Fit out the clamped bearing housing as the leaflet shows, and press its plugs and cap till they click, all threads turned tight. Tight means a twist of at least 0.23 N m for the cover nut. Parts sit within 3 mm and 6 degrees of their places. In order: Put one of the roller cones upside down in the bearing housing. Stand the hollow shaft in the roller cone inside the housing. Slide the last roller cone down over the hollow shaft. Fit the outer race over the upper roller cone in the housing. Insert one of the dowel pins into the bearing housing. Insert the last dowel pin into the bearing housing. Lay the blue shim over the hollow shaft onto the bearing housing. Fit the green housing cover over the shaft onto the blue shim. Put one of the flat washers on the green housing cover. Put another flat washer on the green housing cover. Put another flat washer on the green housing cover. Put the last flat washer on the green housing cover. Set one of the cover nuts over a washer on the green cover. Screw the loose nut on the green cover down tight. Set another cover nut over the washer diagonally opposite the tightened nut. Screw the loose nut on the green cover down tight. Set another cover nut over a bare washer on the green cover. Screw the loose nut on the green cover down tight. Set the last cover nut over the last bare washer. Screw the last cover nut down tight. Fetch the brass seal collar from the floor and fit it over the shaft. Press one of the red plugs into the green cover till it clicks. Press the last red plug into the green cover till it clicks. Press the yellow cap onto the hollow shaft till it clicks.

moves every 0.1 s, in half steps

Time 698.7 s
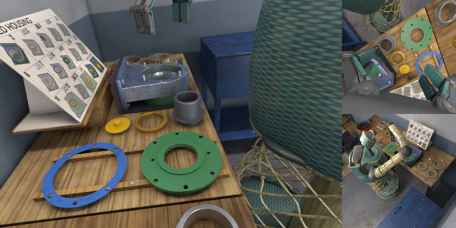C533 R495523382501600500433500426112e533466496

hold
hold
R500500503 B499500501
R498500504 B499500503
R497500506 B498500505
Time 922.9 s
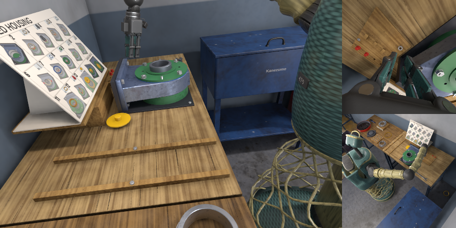C533 R450568488481597487557500418023e569486539

R488488490473504538500
R492504491477502532500
R495520494486500521500
R496532496494500511500
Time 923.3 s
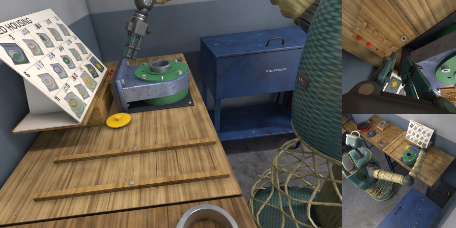C533 R448569486459587472556500417023e579495547

R499540496
R501540499
R501540501
R500540500e491516502
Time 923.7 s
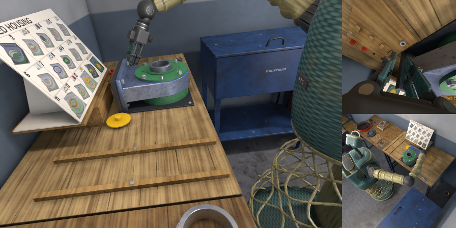C533 R448578486458586472556500417023e579497548

R499540499e491516502
R501540499e493514501
R501540499
R500538497
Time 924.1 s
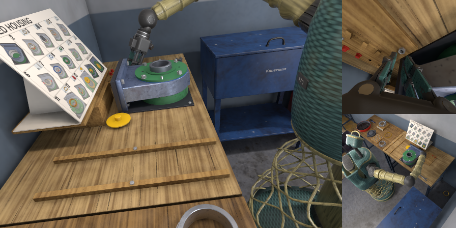C533 R448585486458586472556500417023e577501548

R496532496
R492526494
R493512495
R497504497500500500487
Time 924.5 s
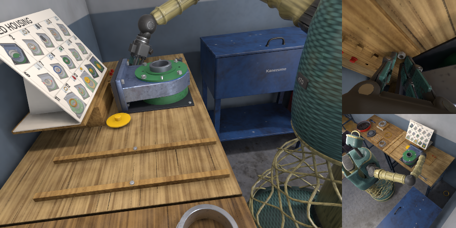C533 R446591485458586472556500417023e574501547

R500500497
hold
hold
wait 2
R500480500
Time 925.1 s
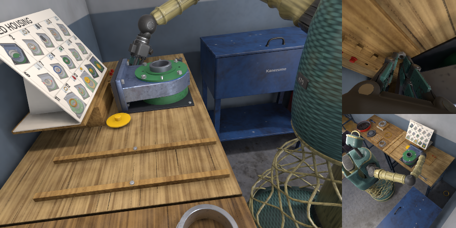C533 R446591485458586472556500417016e574501547

R500456500
R500432497e515486502
R500418497e517482501
R501418499e516478499
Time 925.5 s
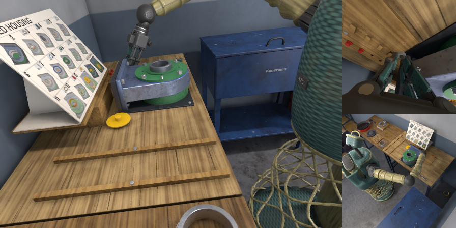C533 R446578485458586472556500417016e577498548

R503422497e516478499
R519436491e521484502
R536454483e532490508
R562464473e547498516
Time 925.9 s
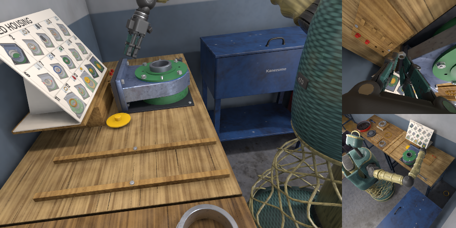C533 R450565483458586472556500417016e582495548

R584472464e560504521
R598480459e567512523
R600488458e564520523
R600494458e560526521
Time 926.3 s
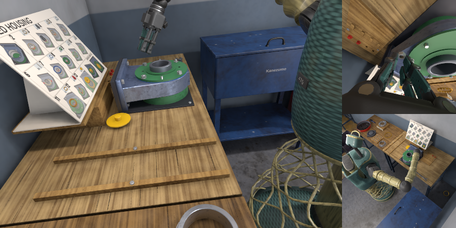C533 R470560475458586472556500417016e596497553

R600498458e560530521
R600504458e556538519
R592508459
R571510468
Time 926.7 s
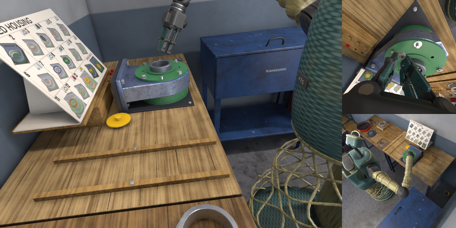C533 R491560467458586472556500417016e609505558

R546510479
R525506488501498499500
R507502496500498500500
hold
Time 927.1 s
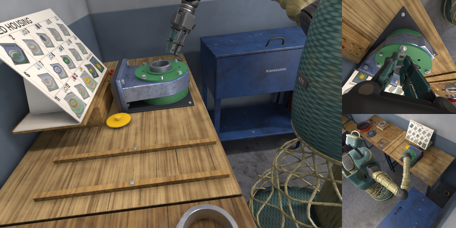C533 R497561464458586472557500418016e612508559

hold
R500506497
R502512496
R501514499
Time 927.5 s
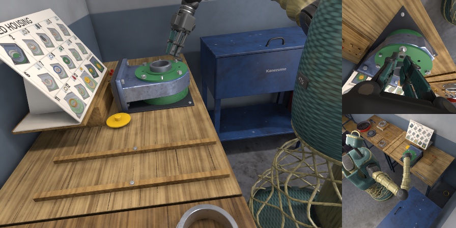C533 R497563464458586471557500418016e612508559

R500514500
R500512500
R501510499
R500508500500508500500
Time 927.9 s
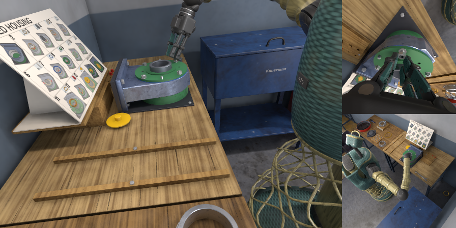C533 R497565464458586471557500418017e612509559

R499504501500518500504
R500502503500532500500
R500502503500546500500
R498502504500558500500
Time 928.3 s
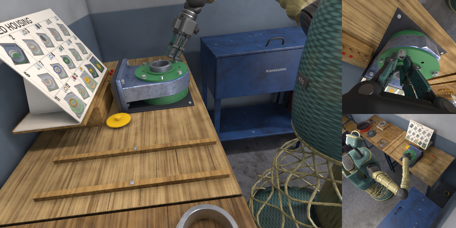C533 R497566464452586482536500407016e610506558

R500500506499566499500e463448480
R501500504499572499500
R501500504499576499500e436430466
R503500503499570499500
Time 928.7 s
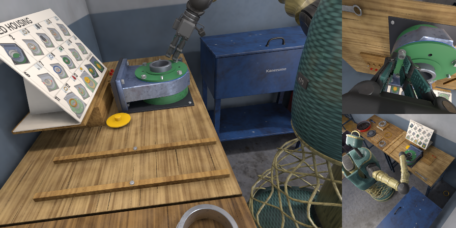C533 R497566466450586508484500401016e600492552

R503500503499558499500
R503500500499544501500
R503500500500530500510
R501500499499518499508
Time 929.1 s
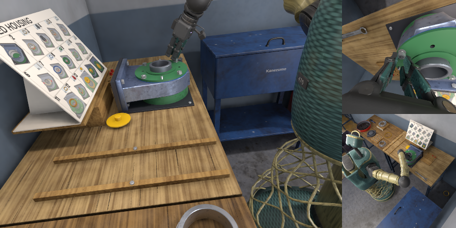C533 R497566467456586525452501412018e590482546

hold
hold
hold
R501500499497500497500
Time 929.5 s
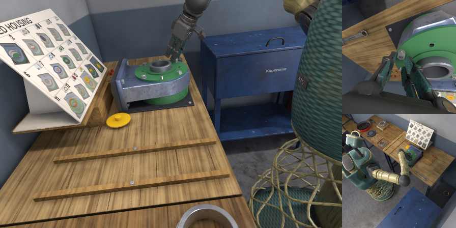C533 R498566466457587525449500414025e589481545

R503500497493500490500
R503502497487500477500e500510506
R503506497480500467500
R504508496476500459500
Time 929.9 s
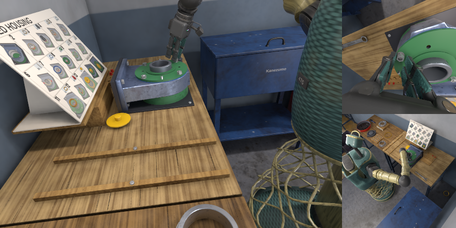C533 R498567466471594517449500414025e589483546

R506506495474500456500
R503504494478500464500
R497504500484500474500
R488506508491500484500
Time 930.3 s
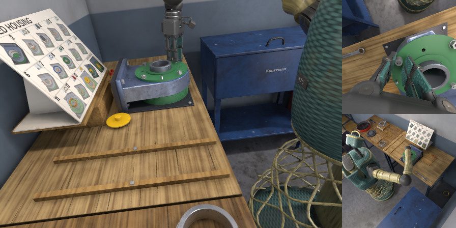C533 R499568466497600502449500414025e586484545

R477508513e484510501
R476508509
R479504498
R514500477
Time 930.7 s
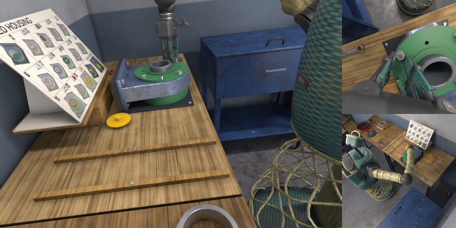C533 R494569467501600500449500414026e582484544

R557498456
R568498462e528506513
R547498492
R495498524
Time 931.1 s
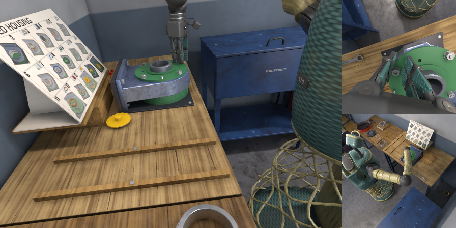C533 R505569462500600500449500414025e587485546

R443500547
R431500534e472500490
R456500502
R508498473
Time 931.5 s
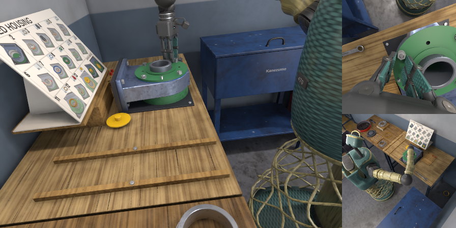C533 R494569468501600499449500414025e582485545

R559498452
R568498459
R544498492e530514515
R493498525e516520515
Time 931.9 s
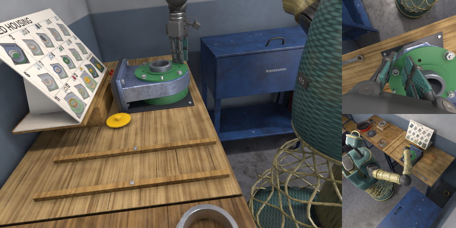C533 R505569462500600500449500414025e587485546

R443500547e490510501
R433500534e471496489
R456500502
R507498472
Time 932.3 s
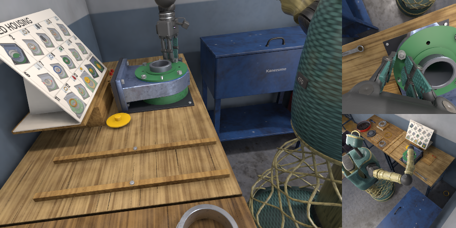C533 R494569468501600499449500414025e583485545

R559500452
R568498459e526504511
R544496492
R495496524
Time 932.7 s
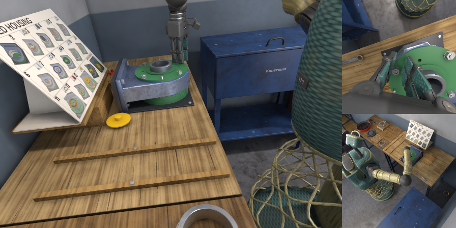C533 R505569462499600501449500414025e587485546

R443502547
R432502535
R456502502e468492486
R508498471e488492492
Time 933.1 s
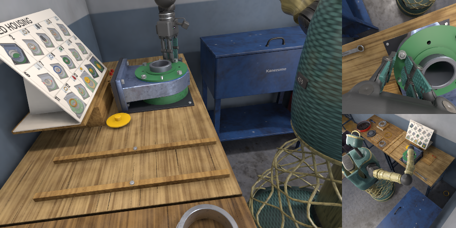C533 R494569468501600499449500414025e583485545

R559498452e513496502
R568498459e525502510
R543496491
R493498525
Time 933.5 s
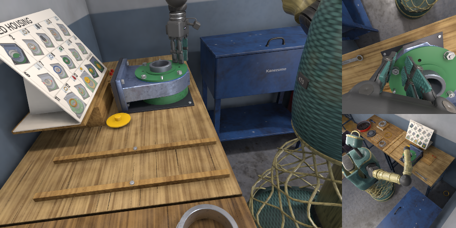C533 R505569462500600500449500414025e587485546

R444502549
R433502534e472498490
R455500504e468492486
R508498471e486490491
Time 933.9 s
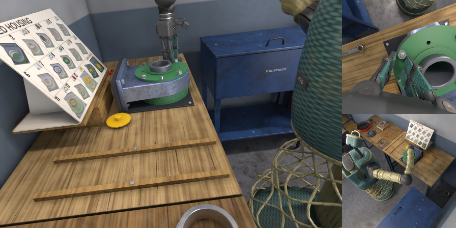C533 R494569468501600499449500414025e583485545

R560498450e514490501
R568496459e527500508
R544498492
R493498525
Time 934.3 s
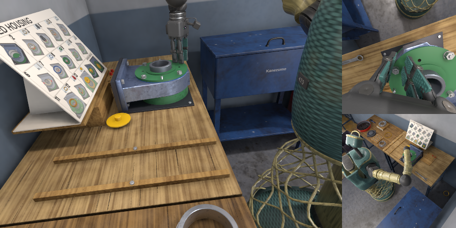C533 R504569462500600501449500414025e587485546

R443502547
R435500538e475504493
R464500511e479498492
hold
